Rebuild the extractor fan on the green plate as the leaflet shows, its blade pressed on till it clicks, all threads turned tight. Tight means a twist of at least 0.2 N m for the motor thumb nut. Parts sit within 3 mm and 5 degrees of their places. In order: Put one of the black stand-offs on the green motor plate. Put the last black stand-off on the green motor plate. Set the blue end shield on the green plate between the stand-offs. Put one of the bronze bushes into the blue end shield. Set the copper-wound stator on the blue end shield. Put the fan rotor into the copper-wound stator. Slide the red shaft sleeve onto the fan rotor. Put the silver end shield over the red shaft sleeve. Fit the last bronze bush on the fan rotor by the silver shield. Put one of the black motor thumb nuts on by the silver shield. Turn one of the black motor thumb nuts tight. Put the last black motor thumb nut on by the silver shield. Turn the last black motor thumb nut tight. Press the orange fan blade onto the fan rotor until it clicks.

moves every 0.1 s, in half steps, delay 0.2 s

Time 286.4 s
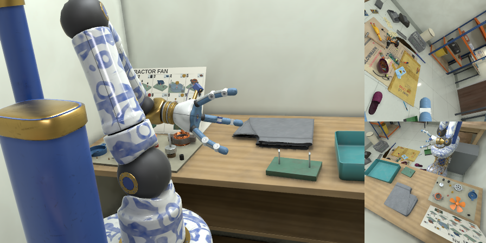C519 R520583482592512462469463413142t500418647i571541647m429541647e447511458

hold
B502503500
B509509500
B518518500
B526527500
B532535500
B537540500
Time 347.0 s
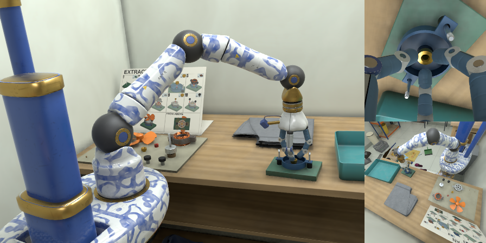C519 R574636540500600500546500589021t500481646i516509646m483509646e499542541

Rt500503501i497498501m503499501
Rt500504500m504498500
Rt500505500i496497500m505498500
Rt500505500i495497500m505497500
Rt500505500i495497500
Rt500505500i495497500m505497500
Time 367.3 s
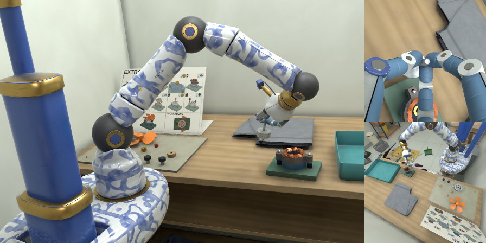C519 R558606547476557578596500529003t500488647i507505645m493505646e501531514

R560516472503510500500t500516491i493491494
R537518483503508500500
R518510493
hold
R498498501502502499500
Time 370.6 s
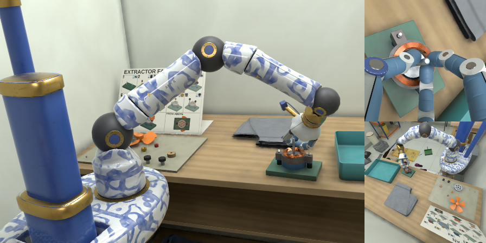C519 R576624539488570570598496520008t500485647i510506645m492506646e512545514

Ri506503501m493503501
Ri504502501m495502501
R500496500i502501501
R500476500
R496452501
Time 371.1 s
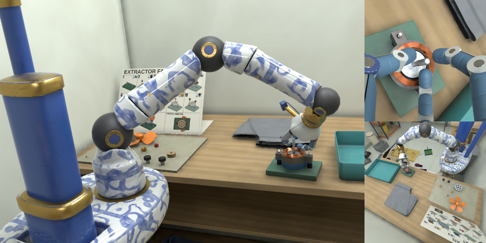C519 R576624539488570570598496520023t500479646i516509646m483510646e512545514

R477438513i501501500
R457436530
R436448545503498500500
R421464551507498502500
R412476556507500502500
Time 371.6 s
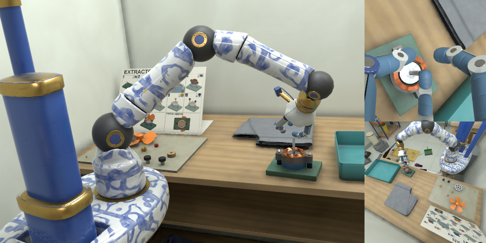C519 R571612542488570570598496520025t500479646i518510646m482510646e505535515

R410484560507500502500e431450517
R410490560e433456516
R411496559501498502500
R410498558
R411500559
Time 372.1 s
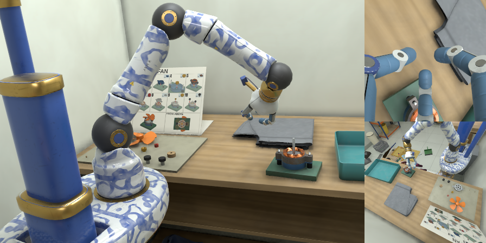C519 R547605558488566574598496519026t500479646i518511646m482510646e486520520

R413502558496498501500
R411504559492498499500
R410506560489500499500
R413508558486500499500
R413510558483500498500
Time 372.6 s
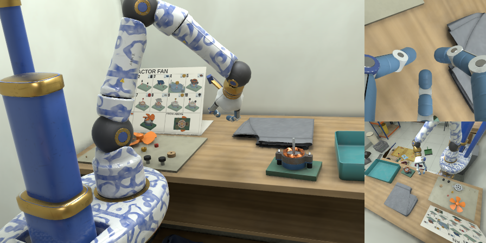C519 R522606574488568572598496520026t500479646i518511646m482510646e468511518

R414514559480500498500
R414516559476500496500
R414518559475500495500
R414520559472500494500
R417526560468500495500
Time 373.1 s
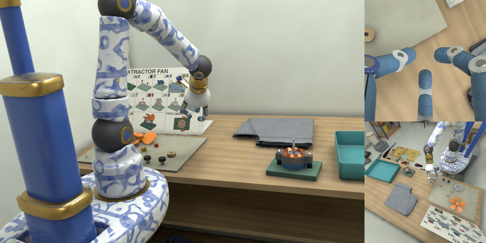C519 R497610590490580559598498520026t500479646i518511646m482510646e454507515

R420532560468500495500
R421536559467502494500
R423542555464502493500
R429550550465502495500e462538596
R442558542468502495500
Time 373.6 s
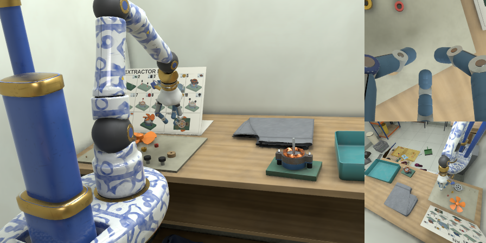C519 R473619606494595532598499521026t500479646i518511646m482510646e449509527

R454564535471502496500
R474556521477502498500
R488542510486500499500
R496522501493500498500
R500506500
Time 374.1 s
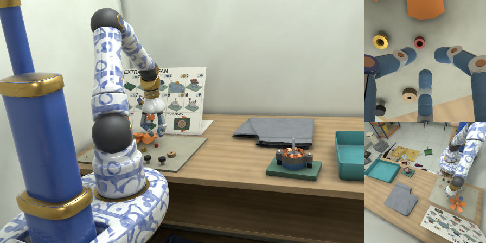C519 R458635615499600502598501520026t500479646i518511646m482510646e440522552

hold
hold
hold
hold
R492514496
R488530494t500502500i498499500m502499500
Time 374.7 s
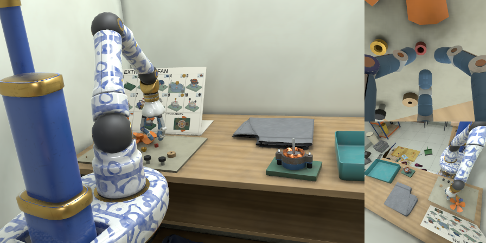C519 R458637615500600499598500520026t500479646i518511646m482510646e439524554

R492532496t500504500i496498500m504498500
R496526498
R499516498t500504500i496498500m504498500
R500506500t500504500i496497500m504497500
Rt500504500m504498500
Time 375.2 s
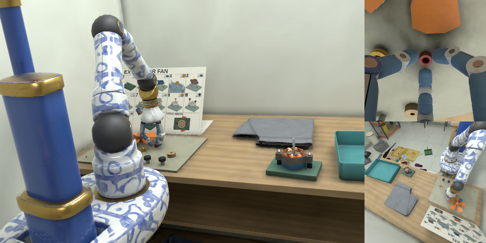C519 R456644614500600499598500520019t500482646i515509646m485509646e439526557

Rt500500499i499499499m501499499
Rt500503498i495497497m505497497
Rt500506497i491495495m509495495
R500496500t500507497i490495495m510495495
R502480499
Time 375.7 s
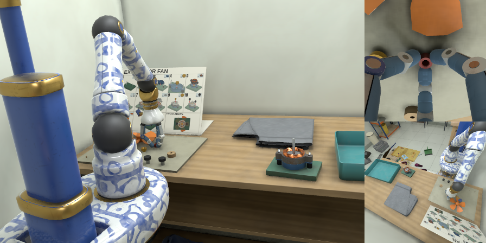C519 R456645614500600499598500520014t500485646i513507646m487507646e439526557

R506462495
R523448484m509495495
R541438474500502500500
R558438463
R567442456498504501500
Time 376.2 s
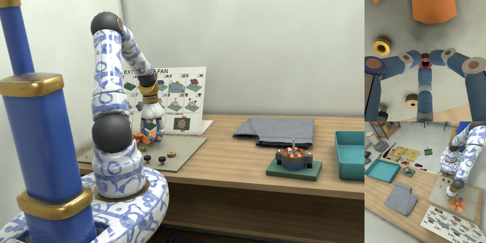C519 R458637613500600500598500520012t500486646i512507646m488506646e440523553

R575450449
R578456447500504500500
R579462449
R581466447497504500500
R582470446
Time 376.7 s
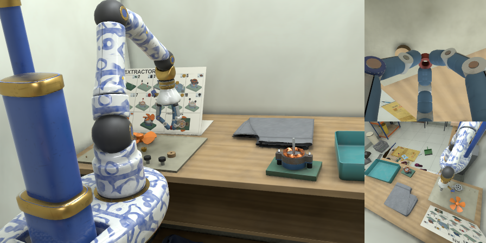C519 R477622601499600500599501517012t500486646i512507646m488506646e446515540

R584472445499502498500
R584476445499504498500
R584478448
R584480448500504500500
R584482445500504500500
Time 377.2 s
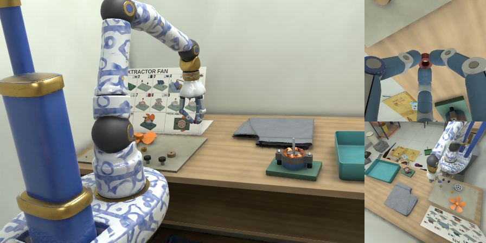C519 R501614586500600500599500514012t500486646i512507646m488506646e453512533

R584482445
R584486445499504498500
R584488445
R585488443499504498500
R585492443
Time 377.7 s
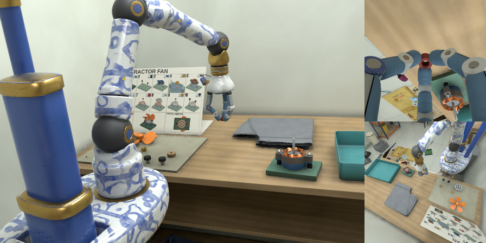C519 R524609571499600500599501511012t500486646i512507646m488506646e462513531

R585494443500504500500
R585494446500504500500
R585496443i491495495m510496495
R584502445499502498500
R584506445499504498500
